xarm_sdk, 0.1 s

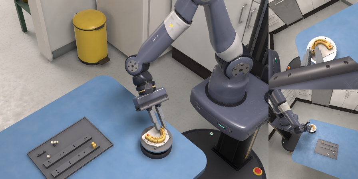R 414 -4 81, 13 72 -68, 98 -19 -1, 15. Base. Camera 985 540 1061, -45 -54 -72, -77 64 0
arm.set_servo_cartesian([414.5, -4.3, 81.2, -179.4, -47.0, 78.9])
arm.set_gripper_position(116)
base.move(0.0, 0.0, 0.0)

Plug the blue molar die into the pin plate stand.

arm.set_servo_cartesian([414.8, -4.3, 79.4, -179.6, -47.0, 79.0])
arm.set_gripper_position(74)
base.move(0.2, 0.0, 0.0)
